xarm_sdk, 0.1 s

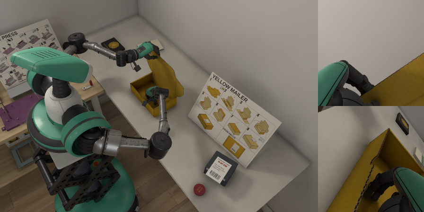R 505 -1 818, 16 2 -99, 0 100 2, 27, tips 16 28 124, 23 69 124, 6 70 125, -10 40 65, -22 39 58. L 592 74 1075, 66 0 -75, -75 0 -66, 0, tips 15 -39 123, 21 -52 125, 7 -51 125, -10 -40 58, -21 -41 53. Base. Camera -42 -838 2061, 35 50 -79, 81 -58 -1
right.set_servo_cartesian([505.0, -1.4, 818.0, 179.0, 9.3, -179.9])
right.set_gripper_position(238)
right.move_thumb(16.2, 27.6, 123.7)
right.move_index(23.3, 68.9, 124.5)
right.move_middle(6.4, 70.2, 125.0)
right.move_ring(-9.8, 40.4, 64.6)
right.move_little(-21.7, 39.3, 58.4)
left.set_servo_cartesian([592.2, 73.6, 1075.0, -138.7, -0.3, -90.0])
left.set_gripper_position(0)
left.move_thumb(15.3, -38.6, 123.2)
left.move_index(20.9, -51.8, 125.0)
left.move_middle(7.2, -51.2, 125.0)
left.move_ring(-9.8, -40.5, 58.4)
left.move_little(-21.5, -40.7, 53.4)
base.move(0.0, 0.0, 0.0)

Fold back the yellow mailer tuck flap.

right.set_servo_cartesian([505.9, -5.5, 802.7, 179.9, 9.1, -179.7])
right.set_gripper_position(272)
right.move_thumb(15.4, 24.3, 124.5)
right.move_index(23.7, 70.0, 125.3)
right.move_middle(6.3, 70.2, 125.0)
right.move_ring(-9.7, 40.4, 64.2)
right.move_little(-21.5, 39.3, 58.5)
left.set_servo_cartesian([590.6, 73.7, 1070.6, -129.4, -0.2, -90.0])
left.move_thumb(17.3, -64.6, 111.2)
left.move_index(19.6, -37.4, 118.7)
left.move_middle(4.7, -37.4, 116.9)
left.move_ring(-9.8, -41.3, 56.9)
left.move_little(-21.5, -41.7, 51.4)
base.move(-0.2, 0.1, 0.0)
